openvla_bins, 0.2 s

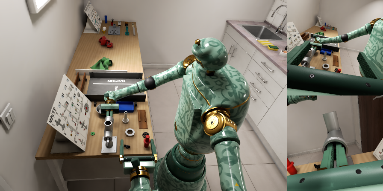R -205 146 1146, 8 65 -76, -99 0 -11, 7. L -26 191 773, -9 -65 75, 99 1 12, 110. Base. Camera 1811, 8 -76 -65

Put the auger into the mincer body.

127 128 128 128 128 128 51 128 128 128 128 128 128 255 128 128 128
